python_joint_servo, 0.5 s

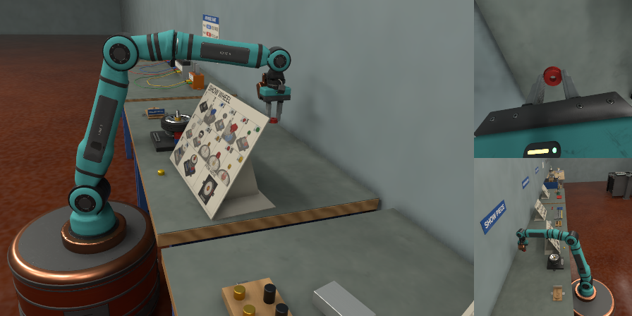R joints -33 13 83 0 84 -107, 674 395 110, 0 0 -100, -65 -76 0, 32. Base. Camera 1177 -897 535, -41 82 -40, 88 47 4
arm.servo_j([-0.571, 0.222, 1.454, 0.002, 1.458, -1.863])
arm.gripper.move(0.032)
base.move(0.000, 0.000, 0.000)

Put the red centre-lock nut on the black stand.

arm.servo_j([-0.588, -0.003, 1.628, -0.002, 1.516, -1.943])
arm.gripper.move(0.021)
